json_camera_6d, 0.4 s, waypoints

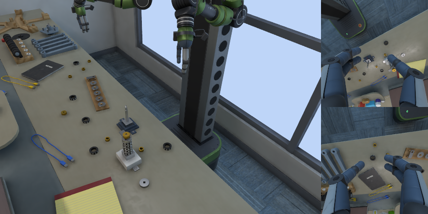R -476 -485 1567, -1 78 63, 56 52 -64, 45, tips 0 -32 146, 12 30 147, -12 30 147. L 87 -163 987, -1 78 63, 4 63 -78, 61, tips 0 40 145, 12 -39 146, -12 -39 146. Base. Camera 848, 1 -78 -63
{"right": {"position": [-0.476, -0.485, 1.567], "rotation": [0.829, -0.343, 0.441, 0.559, 0.524, -0.642], "gripper": 0.045, "thumb": [0.000, -0.032, 0.146], "index": [0.012, 0.030, 0.147], "middle": [-0.012, 0.030, 0.147]}, "left": {"position": [0.087, -0.163, 0.987], "rotation": [0.999, -0.016, 0.041, 0.042, 0.629, -0.776], "gripper": 0.061, "thumb": [0.000, 0.040, 0.145], "index": [0.012, -0.039, 0.146], "middle": [-0.012, -0.039, 0.146]}, "base": [0.000, 0.000, 0.000]}

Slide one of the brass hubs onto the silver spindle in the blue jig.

{"right": {"position": [-0.477, -0.400, 1.635], "rotation": [0.829, -0.343, 0.441, 0.559, 0.524, -0.643], "gripper": 0.045, "thumb": [0.000, -0.032, 0.146], "index": [0.012, 0.031, 0.147], "middle": [-0.012, 0.031, 0.147]}, "left": {"position": [0.086, -0.080, 1.055], "rotation": [0.999, -0.015, 0.041, 0.041, 0.629, -0.776], "gripper": 0.061, "thumb": [0.000, 0.040, 0.145], "index": [0.012, -0.039, 0.146], "middle": [-0.012, -0.039, 0.146]}, "base": [0.000, 0.000, 0.000]}
